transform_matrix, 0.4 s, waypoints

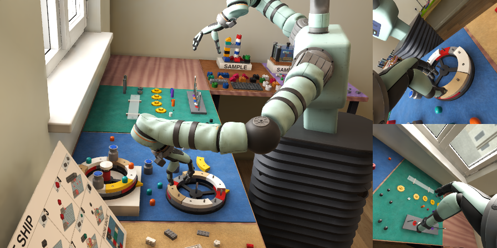R 447 -107 1056, 0 0 -100, 100 0 0, 81, tips 13 -10 103, 18 89 104, 3 90 105. L 377 458 810, 0 -2 -100, 72 69 -1, 35, tips 12 -16 104, 18 -63 105, 3 -63 105. Base. Camera 161 1348 1428, 21 -88 -43, -96 -26 8
right matrix: 0.000 1.000 -0.002 0.447 1.000 0.000 -0.002 -0.107 -0.002 -0.002 -1.000 1.056; gripper: 0.081; thumb: 0.013 -0.010 0.103; index: 0.018 0.089 0.104; middle: 0.003 0.090 0.105
left matrix: -0.691 0.723 -0.001 0.377 0.723 0.691 -0.018 0.458 -0.013 -0.013 -1.000 0.810; gripper: 0.035; thumb: 0.012 -0.016 0.104; index: 0.018 -0.063 0.105; middle: 0.003 -0.063 0.105
base: 0.000 0.000 0.000

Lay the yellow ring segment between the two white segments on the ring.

right matrix: 0.000 1.000 -0.003 0.447 1.000 0.000 0.000 -0.107 0.000 -0.003 -1.000 1.056
left matrix: -0.571 0.821 -0.004 0.356 0.821 0.570 -0.007 0.302 -0.004 -0.007 -1.000 0.812; thumb: 0.013 -0.016 0.104
